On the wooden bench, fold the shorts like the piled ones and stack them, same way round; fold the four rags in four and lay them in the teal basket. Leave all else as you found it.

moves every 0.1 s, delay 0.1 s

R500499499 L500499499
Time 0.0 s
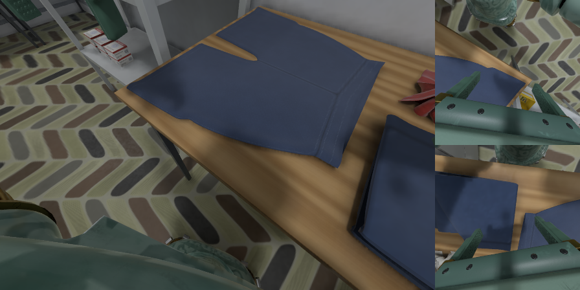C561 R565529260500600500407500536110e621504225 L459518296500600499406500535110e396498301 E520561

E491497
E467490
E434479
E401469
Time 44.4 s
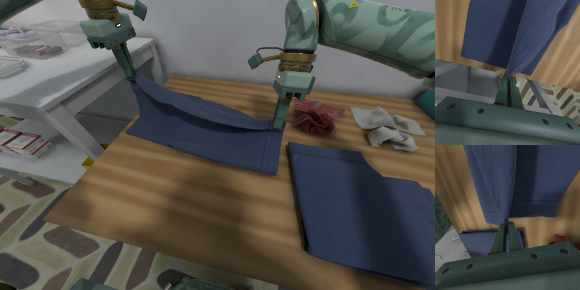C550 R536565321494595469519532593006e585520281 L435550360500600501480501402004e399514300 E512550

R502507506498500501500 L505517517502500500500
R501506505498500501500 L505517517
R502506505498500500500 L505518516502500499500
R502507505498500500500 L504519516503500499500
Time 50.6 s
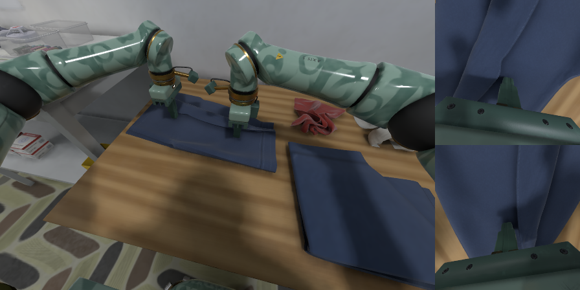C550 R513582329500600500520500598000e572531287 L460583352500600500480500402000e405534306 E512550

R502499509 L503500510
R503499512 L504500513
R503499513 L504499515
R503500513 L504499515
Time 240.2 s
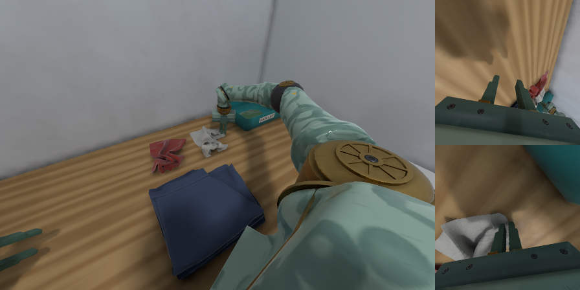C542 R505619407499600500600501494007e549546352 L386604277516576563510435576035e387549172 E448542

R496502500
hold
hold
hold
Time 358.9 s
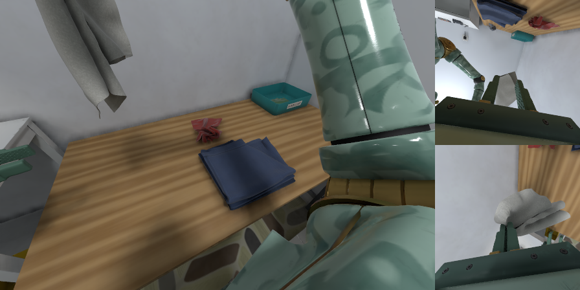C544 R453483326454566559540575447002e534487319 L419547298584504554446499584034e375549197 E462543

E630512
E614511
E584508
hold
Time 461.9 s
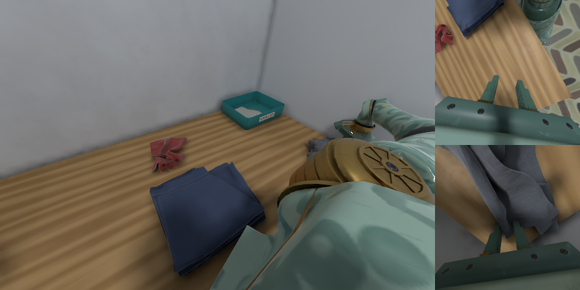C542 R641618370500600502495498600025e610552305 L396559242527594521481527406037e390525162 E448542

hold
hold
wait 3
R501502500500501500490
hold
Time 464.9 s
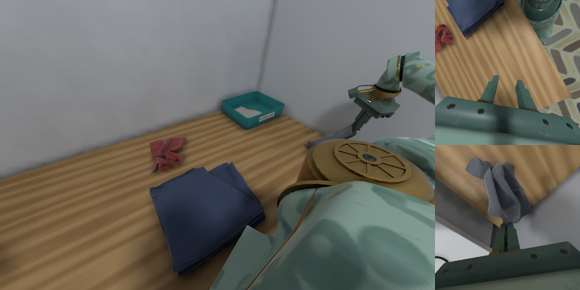C542 R635581369507599510498490600003e614534293 L395559242527594521481526406037e389525162 E448542

R487467500504501498500
R486467500505501498500
R486467500506501498500
R486467500507500499500e500493491
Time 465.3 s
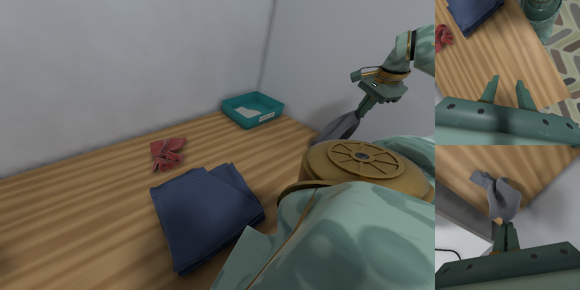C542 R629566369512598516500484599003e614527290 L395559243527594521481526405037e389525162 E448542

R484467501507500499500e500494493
R484467501507501499500e499492494
R483467501507501499500e499490495
R482467501507500498500e498491497
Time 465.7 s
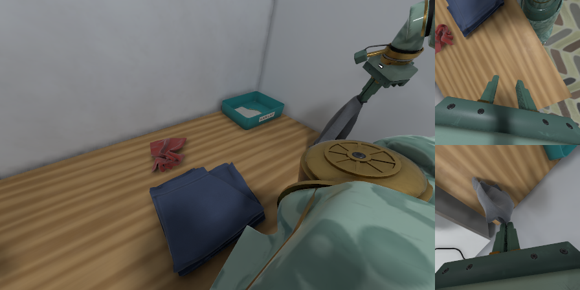C542 R622552370514596526501474597003e614523286 L395559243527594521481527406037e389525162 E448542

R481468501507500498500
R480469502507501499500
R480469502507501499500
R480470501507500498500
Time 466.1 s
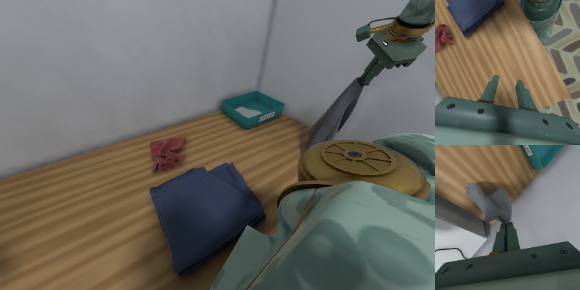C542 R614537370517592535501464593003e613518285 L396559242527594521481526405037e389525162 E448542

R479471501507500498500
R478471502507501499500e497492504
R478472502507500499500
R478474502506499499500
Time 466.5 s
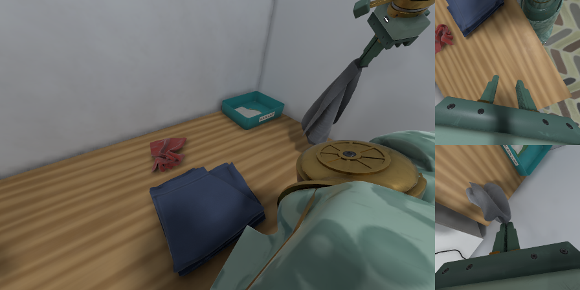C542 R604525371520587544500455589003e611513286 L395559243527594521481527406037e389525162 E448542

R477474502506498500500
R475473502506497501500
R475473502505497501500
R474473503505497501500
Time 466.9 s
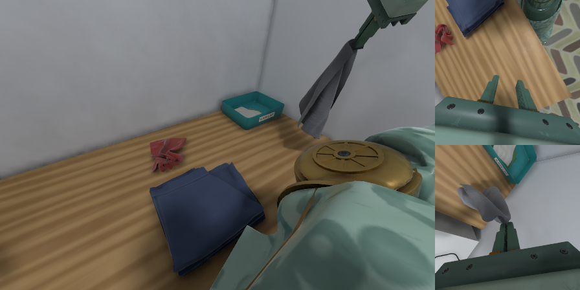C542 R594513371519583552498447585003e609508288 L395559243527594521481526405037e389525162 E448542

R473473503505496501500e491489511
R472473503505496501500e491489512
R471472503505496501500e489486511
R470473503505497501500
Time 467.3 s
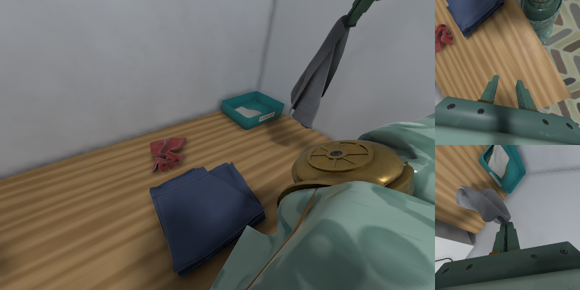C542 R582501373515579559495441581003e605502292 L395559242527594521481526405037e389525162 E448542

R469475503506497501500
R469477502506496501500
R469479501505496501500
R469480501505496501500
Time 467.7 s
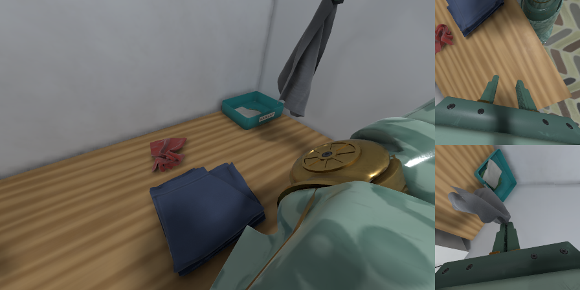C542 R569491374511575565492435576003e599496296 L395559243527594521481526405037e389525162 E448542

R469483500505496501500
R469486499505496501500
R468488498505496501500e490494510
R468492497505496501500
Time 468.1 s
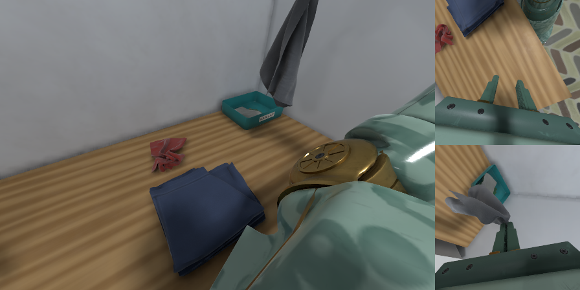C542 R555483374507570571488430571003e594490299 L395559243527594521481526405037e389525162 E448542

R469495496504495501500
R468496494502493502500
R467496493500492503500
R466498494500492503500
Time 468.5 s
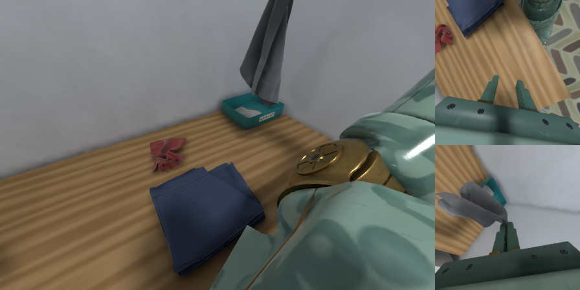C542 R541480372501567574484426566003e590488303 L395559243527594521481526405037e389525162 E448542

R465498494500492503500
R464498492500492503500
R464498491500492503500
R463498491501492503500e487497512
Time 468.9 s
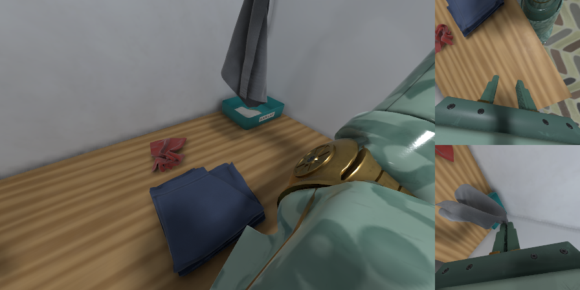C542 R523479369488567574479426564003e583485307 L395559243527594521481526405037e389525162 E448542

R464498490501492503500e486497512
R464499489500492503500
R465498487500492503500
R465498486500492503500
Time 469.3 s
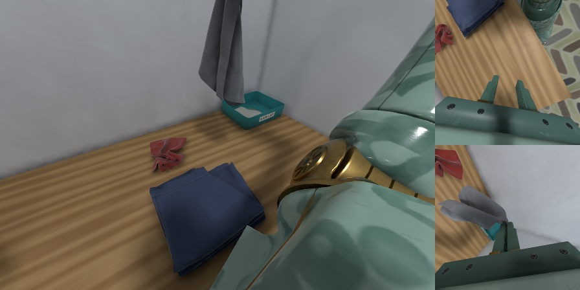C542 R509479365479566572476425562003e579484310 L396559242527594521481526405037e389525162 E448542

R466499485500492503500
R467500483500492503500
R469499482500492502500
R470499481500492501500
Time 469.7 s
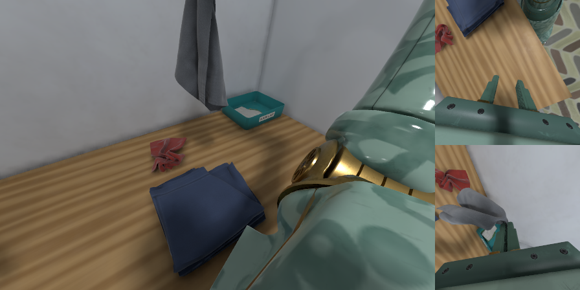C542 R494479358468565569472424559003e572481312 L396559242527594521481526405037e389525162 E448542

R470500481499492501500e485495505
R469500480499492501500e484496506
R470500481499492501500
R470500481499492501500
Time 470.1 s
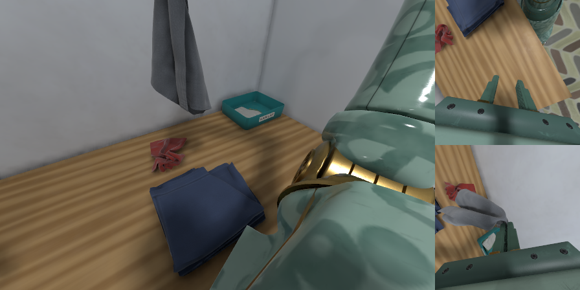C542 R481479350460565564466424556003e566478313 L395559243527594521481527406037e389525162 E448542

R470501480498492501500
R470501480498492501500
R470501480499492501500e480498506
R470501479499492501500e478500509
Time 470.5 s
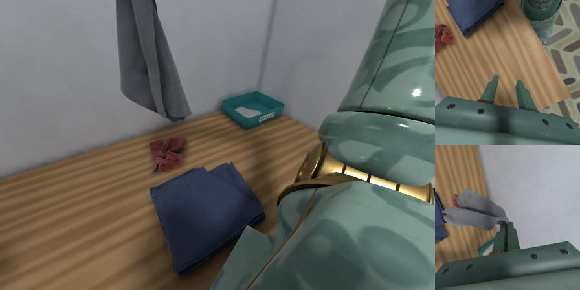C542 R467479342452566558461425553003e558476313 L395559243527594521481526405037e389525162 E448542

R470501479499492501500e479499506
R470501479499492501500e479498502
R471501479499493501500e478500503
R477501483499494501500e480504509
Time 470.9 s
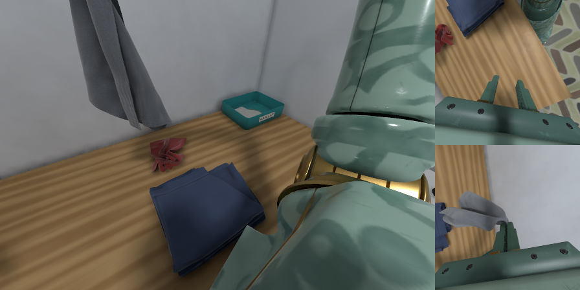C542 R452480332444567550455426549003e545475316 L395559242527594521481526405037e389525162 E448542

R484501488499495501500e483507512
R493500494e490505509
hold
hold
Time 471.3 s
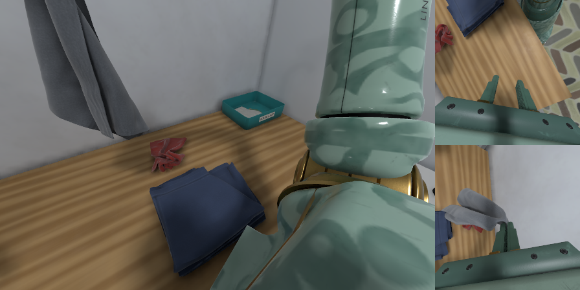C542 R447480327441567546453426548003e541476319 L396559242527594521481526405037e390525162 E448542

hold
hold
B500505498
B499515496
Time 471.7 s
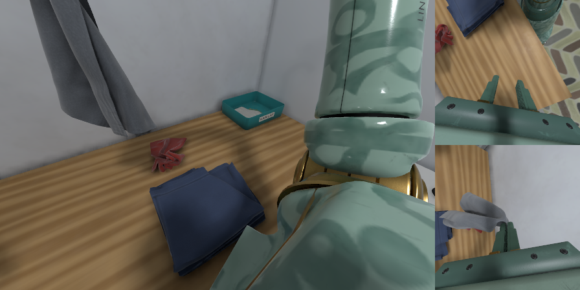C542 R446480327441567546453426548003e541477319 L395559243527594521481527406037e389525162 E448542

B497526493
B496535490
B496543488
B496549486
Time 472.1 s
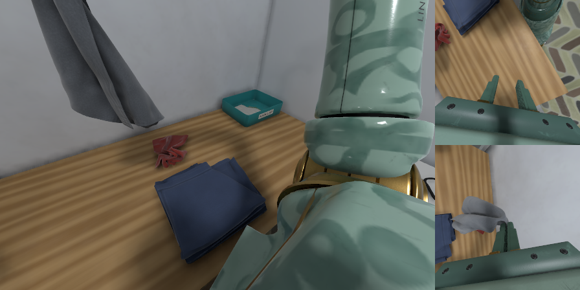C542 R446480327441566546453426548003e539477317 L395559243527594521481526405037e388525160 E448542

B496551486
B496550486
B496547487
B496540488
